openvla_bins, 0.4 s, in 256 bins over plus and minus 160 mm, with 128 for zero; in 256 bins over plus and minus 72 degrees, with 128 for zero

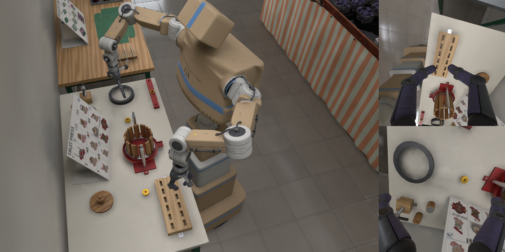R -422 -226 1926, 0 64 77, 52 66 -54, 126, tips 0 -101 127, 0 102 129. L -36 252 1382, -1 64 77, -85 40 -34, 24, tips 0 20 146, 0 -20 147. Base. Camera 1537, 1 -64 -77

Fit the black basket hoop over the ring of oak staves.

118 122 204 128 128 128 255 128 128 128 128 128 128 128 128 128 128 128 128 48 128 128 128 128 128 128 128 128 128
